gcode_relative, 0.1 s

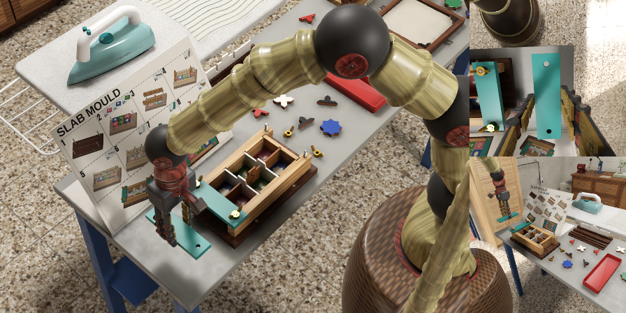R 476 330 971, 0 -1 -100, -1 100 -1, 45. Base. Camera -156 816 2207, 43 -45 -78, -73 -69 0

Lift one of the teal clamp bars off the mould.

G91 G1 X0.2 Y2.0 Z-22.4 A0.0 B0.0 C0.0 S35.7
